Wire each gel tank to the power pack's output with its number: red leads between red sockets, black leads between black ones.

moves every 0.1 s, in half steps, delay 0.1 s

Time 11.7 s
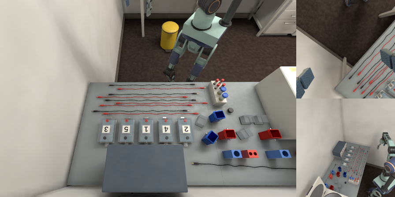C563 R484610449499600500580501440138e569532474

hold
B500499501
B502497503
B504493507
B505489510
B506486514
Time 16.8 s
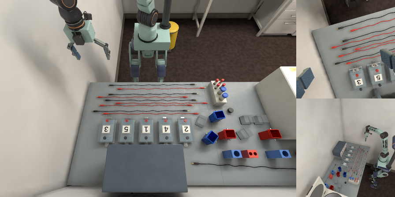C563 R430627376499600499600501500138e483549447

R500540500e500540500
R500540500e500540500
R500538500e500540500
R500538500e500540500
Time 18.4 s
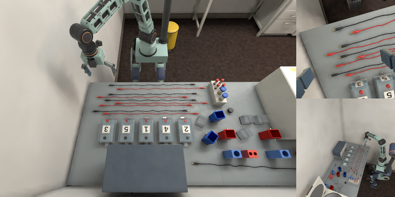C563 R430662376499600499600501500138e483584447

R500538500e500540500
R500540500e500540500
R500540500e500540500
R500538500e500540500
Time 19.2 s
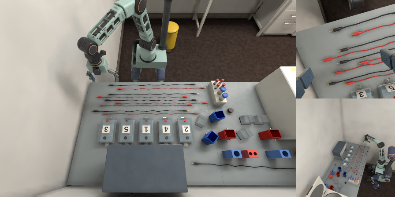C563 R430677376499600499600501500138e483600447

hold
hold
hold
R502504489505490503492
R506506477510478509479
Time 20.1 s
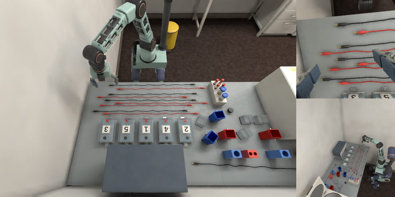C563 R432679368488599509596510526106e482603438

R512512451520450521500
R512510453520450521477
R512512451520450521500
R512512451520452521477
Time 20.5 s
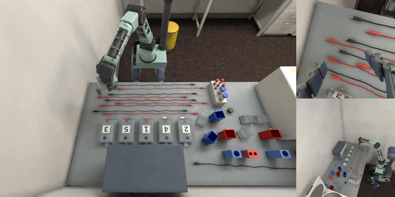C563 R435681358468593516578516561077e484607429

R512512451522452521500
R512512451521452519477
R510516452519450519500
R508520450520450521477
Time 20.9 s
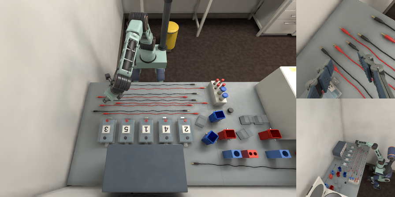C563 R438684347449585515548514587048e488611421

R506528450520452521500
R502540453518454519488
R492558467515462516500
R482570481512470510500
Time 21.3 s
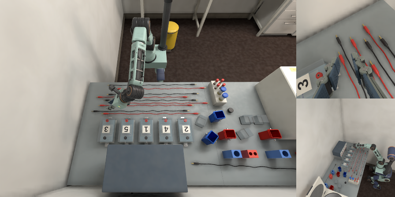C563 R439691337433574506513505599027e491614416

R478570492507480507500
R482556499503488504500
R490532500
R494510501
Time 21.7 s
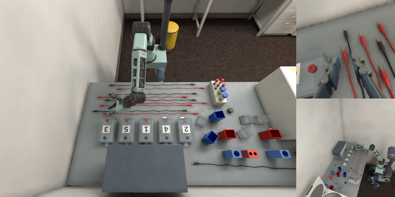C563 R435704335429571500500500600027e490616413

R498500500500500500500
hold
R496502501500500500496
R473520498498500500500
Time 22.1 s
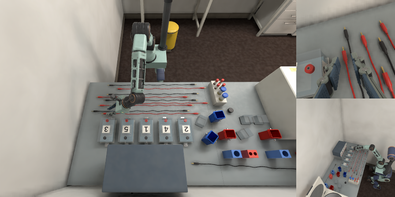C563 R434705335429571500500500600026e490616413

R453538496
R461538497
R486524498
R496514501
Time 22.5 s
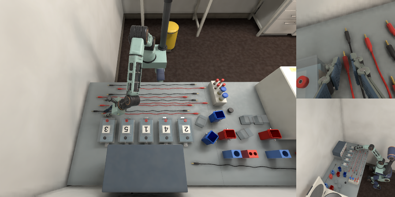C563 R427711334429571500500500600023e488619410

R498512500
R498514500
R498512500500498498477
hold
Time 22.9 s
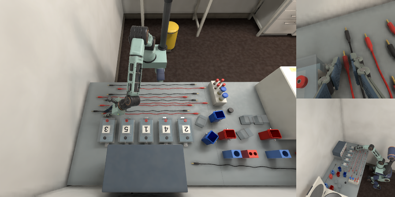C563 R427712334429570499500500600023e488619410

hold
R500512498500500500500
hold
hold
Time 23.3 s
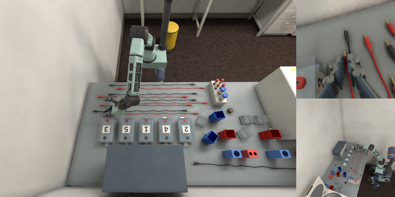C563 R427712335429570500500500600010e488620410

hold
hold
R513484496495502493500
R526456496492506489500
R535422500489512484500
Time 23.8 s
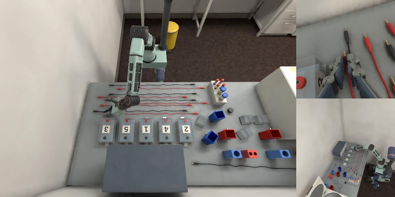C563 R428709334431572499501502600010e488617413

R537410504484516478500
R526418510479522469500
R512438512473526462500
R498458514471530460500
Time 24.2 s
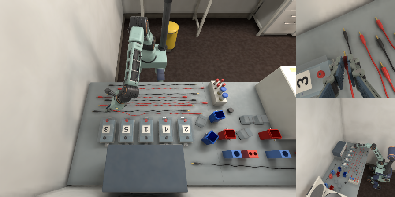C563 R435692336445583497516514598010e485610423

R494468515471530460500
R490476514471530458500
R486478513471530458500
R484482515471530458500
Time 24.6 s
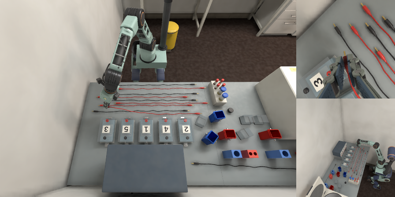C563 R433685339471595486543526586010e479606432

R484484515471530458500
R484486515471528458500
R484486513471528460500
R486488511471530460500
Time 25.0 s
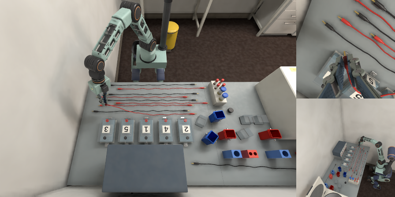C563 R430682342495595469569526568010e474604441

R485488509471530458500
R485490507471530458500
R486496500471528460500
R493508483471528462500
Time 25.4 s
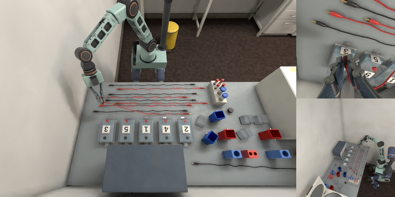C563 R426680344514584448588514546010e470603448

R501522467474524466500
R510536452484516478500
R517540442492508491500
R520534440
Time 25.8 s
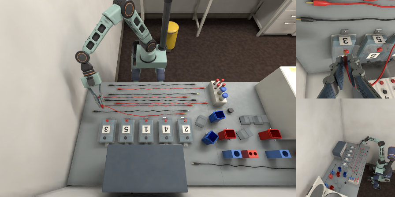C563 R427685336521572434595501531010e464606445

R517520444498502498500
R516510451
R515504457
R510500474
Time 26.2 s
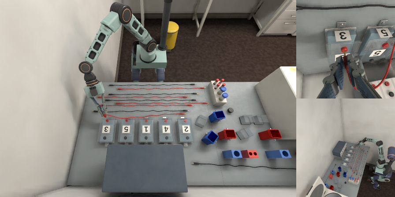C563 R431689324521571433595500530010e462609439

hold
hold
hold
R500500500
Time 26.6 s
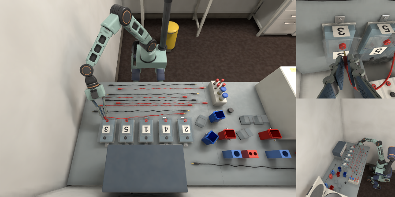C563 R431689322521571432595500530010e462610438

hold
hold
hold
R498508498
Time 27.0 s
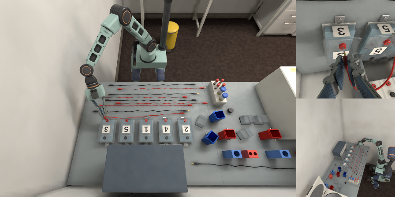C563 R431689322521571432595500530010e462610438

R498514498
R498516500
R500514500
R500512500
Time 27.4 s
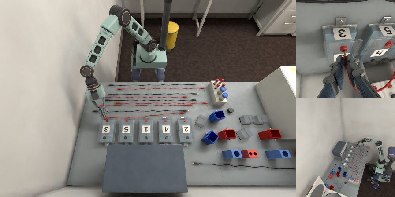C563 R431692322521570432595500530010e461610438

R500516500
hold
hold
hold
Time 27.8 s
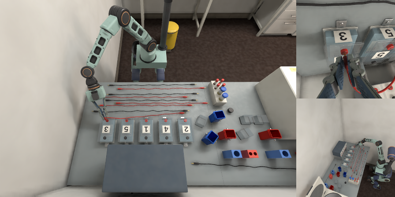C563 R431693322521570432595500530010e460611438

R500516498
R500530498
R500540500
R500550500
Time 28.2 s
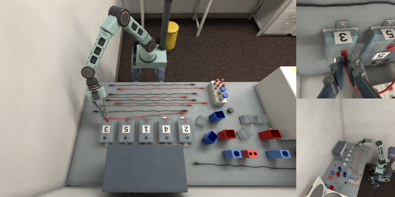C563 R431695322521569431595501530010e459611438

R500544498
hold
hold
hold
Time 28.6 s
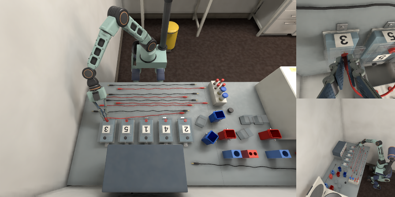C563 R431696322521568430595501530010e458612438

R500520498
R500508498
R500500498
R500496498504500501500
R500494498
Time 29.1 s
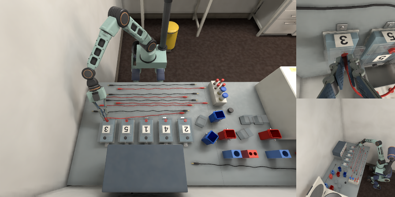C563 R431696322521570432595500530010e460612437

hold
hold
R500494500498500500514
hold
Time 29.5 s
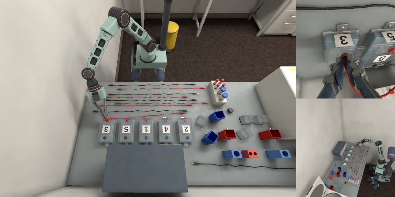C563 R431696322521571433595500530010e460611437

R500496500500500500500
hold
hold
hold
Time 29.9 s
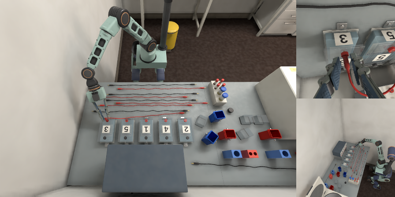C563 R431695322521571433595500530024e460611437

R495478517
R492452536
R503430552500494500500
R525430553500488502500
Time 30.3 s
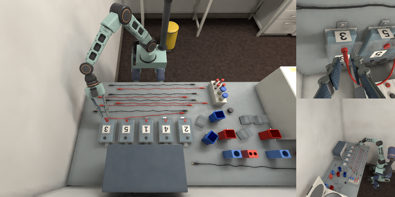C563 R431686329522571433595501532024e464607442

R571454537503476504500
R614482517505466503500
R634502503505462503500
R636506501503460504500
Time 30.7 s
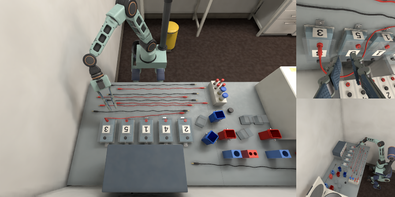C563 R451680334533573440586503551024e472603447

R636508501503458504500
R636506501505458503500
R634506501505460505500
R632508500503460504500
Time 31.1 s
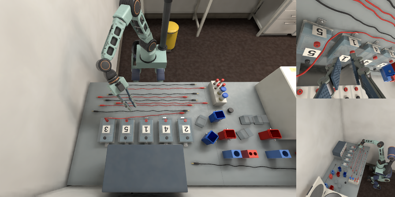C563 R481682334547576455567504574024e476602444

R634506501503458504500
R632508502505460503503
R634506501503460504500
R632506502503460504500
